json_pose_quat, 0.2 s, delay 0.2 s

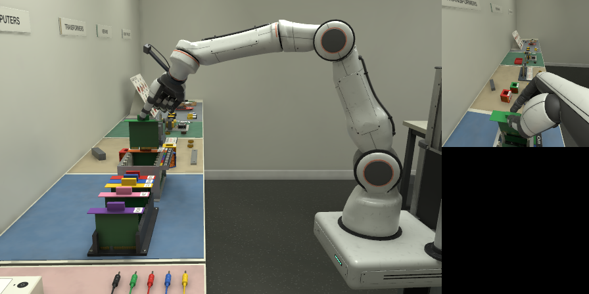R 718 -358 257, 58 -8 -81, -15 -99 0, 0, tips 21 53 176, 23 79 178, 9 65 90, -14 61 80, -31 59 72. Camera 566 961 492, -8 -96 -26, -100 8 2
{"arm": {"position": [0.718, -0.358, 0.257], "rotation": [0.022, 0.948, -0.071, 0.309], "gripper": 0.000, "thumb": [0.021, 0.053, 0.176], "index": [0.023, 0.079, 0.178], "middle": [0.009, 0.065, 0.090], "ring": [-0.014, 0.061, 0.080], "little": [-0.031, 0.059, 0.072]}}

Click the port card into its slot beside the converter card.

{"arm": {"position": [0.718, -0.359, 0.250], "rotation": [0.028, 0.947, -0.073, 0.311], "thumb": [0.022, 0.066, 0.171], "index": [0.025, 0.066, 0.173], "middle": [0.009, 0.064, 0.089], "ring": [-0.014, 0.060, 0.080], "little": [-0.030, 0.058, 0.073]}}
